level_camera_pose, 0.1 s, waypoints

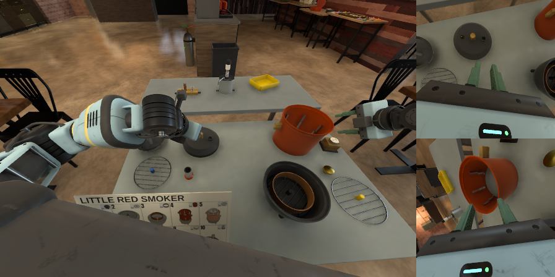R 506 359 388, -5 75 66, 17 66 -73, 52. L -51 364 340, 25 82 51, 90 0 -44, 22. Base. Head 12 49. Camera 628, 0 75 66, 100 0 0
R626590347495575566517566427052 L487591335525582551590500456022 B500500500 E500500

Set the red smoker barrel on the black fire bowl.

R630594350506579561537555425052 L487591335526582551589500455022 E499500
